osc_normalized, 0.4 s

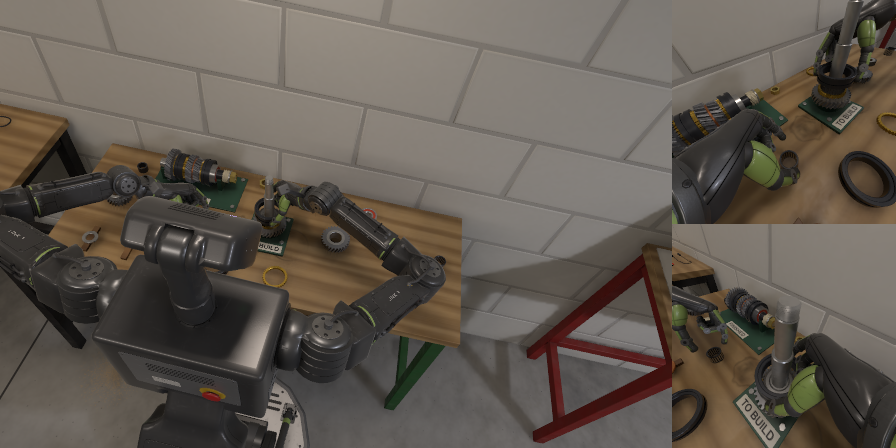R 475 8 885, -21 47 -86, 90 44 2, 49, tips 15 3 125, 14 90 126, 6 45 63, -10 43 56, -22 42 51. L 425 204 840, -19 -48 -86, -93 37 -1, 31, tips 15 -15 124, 15 -79 126, 6 -44 74, -10 -40 66, -22 -39 60. Base. Camera -280 -214 1895, 60 3 -80, 20 -97 12

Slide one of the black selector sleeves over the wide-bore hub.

[0.000, -0.001, -0.109, 0.000, 0.000, 0.000, 0.30, -0.008, 0.000, 0.000, 0.000, 0.000, 0.000, 0.000, 0.000, 0.000, 0.000, 0.000, 0.000, 0.000, 0.000, 0.000, 0.000, 0.000, 0.000, 0.000, 0.000, 0.000, 0.36, 0.000, 0.000, 0.000, 0.000, 0.000, 0.000, 0.000, 0.000, 0.000, 0.000, 0.000, 0.000, 0.000, 0.000, 0.000, 0.000, 0.000, 0.000]
